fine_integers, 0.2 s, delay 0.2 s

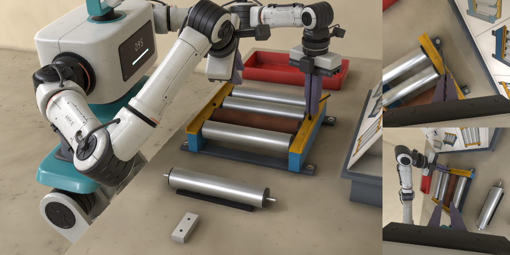R 429 -95 301, 0 71 -71, 0 -71 -71, 22. L 578 125 108, 0 0 -100, 87 -48 0, 4. Base. Camera 677 -1054 755, -31 80 -51, 95 32 -8
42933,-9482,30134,-23578,-5,23,2243,57845,12465,10802,-27054,-15943,-40,433,0,0,0

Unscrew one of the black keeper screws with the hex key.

42929,-9476,30134,-23579,-8,19,2243,57205,12467,10826,-18195,-25566,-47,43,-4,1,-2
